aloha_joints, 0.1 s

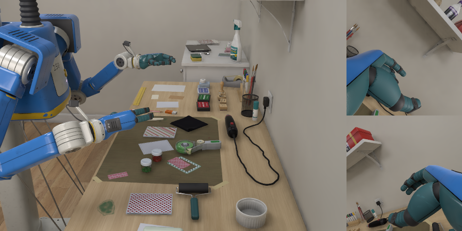R joints -24 30 30 130 104 -45 18, 422 -301 292, 38 90 -20, 91 -32 27, 55, tips 15 12 125, 21 81 125, 4 84 125. L joints -1 27 -2 136 35 -36 89, 520 137 338, 44 -90 1, -90 -44 -3, 38, tips 15 -11 125, 16 -83 125, 6 -44 75. Torso joints 595. Base. Camera 489 -1284 693, 4 92 -38, 100 -4 0
[-0.018, 0.473, -0.043, 2.379, 0.617, -0.634, 1.554, 0.39, 0.015, -0.011, 0.125, 0.016, -0.083, 0.125, 0.006, -0.044, 0.075, -0.415, 0.520, 0.517, 2.269, 1.813, -0.784, 0.306, 0.58, 0.015, 0.012, 0.125, 0.021, 0.081, 0.125, 0.004, 0.084, 0.125, 0.595, 0.000, 0.000, 0.000]

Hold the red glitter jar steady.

[-0.077, 0.468, -0.105, 2.370, 0.594, -0.585, 1.504, 0.42, 0.015, -0.009, 0.124, 0.016, -0.084, 0.125, 0.006, -0.044, 0.075, -0.356, 0.560, 0.423, 2.252, 1.747, -0.818, 0.206, 0.58, 0.015, 0.011, 0.125, 0.021, 0.082, 0.125, 0.004, 0.082, 0.125, 0.595, 0.000, 0.000, 0.000]
